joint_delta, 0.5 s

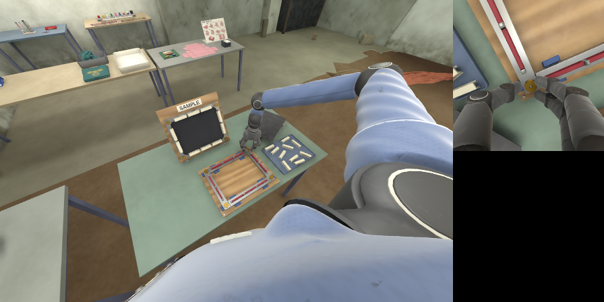R joints 80 60 -108 104 -64 -10 62, 655 -428 58, -1 3 -100, 33 94 2, 23, tips 0 -24 176, 15 21 177, -15 22 177. Torso joints 915. Base. Camera 127 -38 872, 56 -23 -80, -39 -92 0

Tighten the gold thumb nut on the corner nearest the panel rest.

R511500491503504503291502t500499501i500501501m500501501 B500500500
